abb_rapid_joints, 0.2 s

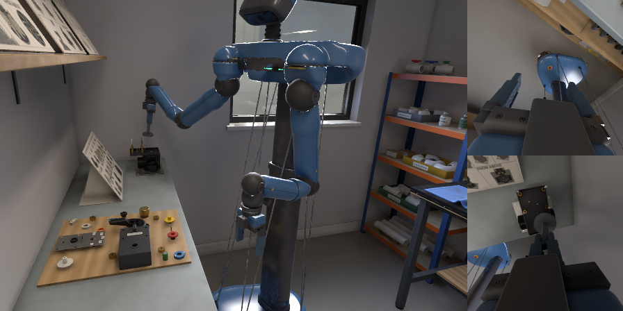R joints 79 50 77 0 -113 -60, 198 -836 1171, 4 -22 -97, -33 -92 20, 13. L joints 5 -20 131 0 -111 -5, 299 232 941, 0 1 -100, 0 -100 -1, 94. Torso joints 774. Base. Camera 914 901 1541, -59 -75 -30, -79 61 4
T_ROB_R: MoveAbsJ [79.1,49.6,77.1,-0.1,-113.4,-59.9], vmax, fine, tool0;
T_ROB_R: g_MoveTo 13.3;
T_ROB_L: MoveAbsJ [4.7,-20.1,131.0,-0.1,-110.8,-4.5], vmax, fine, tool0;
T_ROB_L: g_MoveTo 94.0;
Set_torso [774.1];
Set_base [0.0,0.0,0.0];

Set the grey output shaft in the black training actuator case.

T_ROB_R: MoveAbsJ [78.9,49.3,78.1,-0.4,-113.9,-59.8], vmax, fine, tool0;
T_ROB_R: g_MoveTo 0.0;
T_ROB_L: MoveAbsJ [5.4,-19.9,130.7,0.1,-110.7,-5.2], vmax, fine, tool0;
Set_base [-2.4,-6.7,-0.8];
